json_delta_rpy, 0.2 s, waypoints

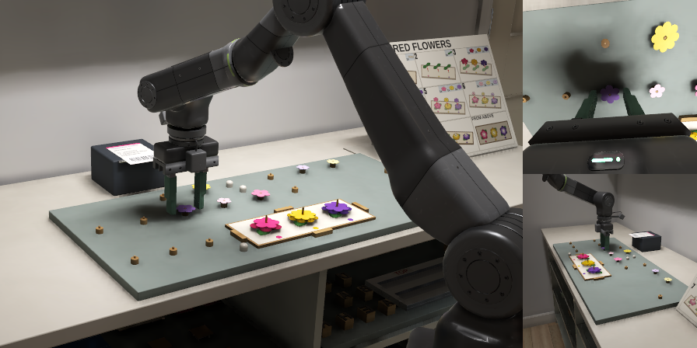R 611 -296 37, 0 0 -100, -62 -78 0, 47. Base. Camera 119 992 597, 25 -91 -34, -96 -28 5

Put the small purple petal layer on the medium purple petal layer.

{"arm": {"rotation": {"roll": 0.0, "pitch": -0.1, "yaw": 0.1}, "grip": 0.29}, "base": {"forward": 0.2, "left": 0.1, "turn_left": 0.0}}
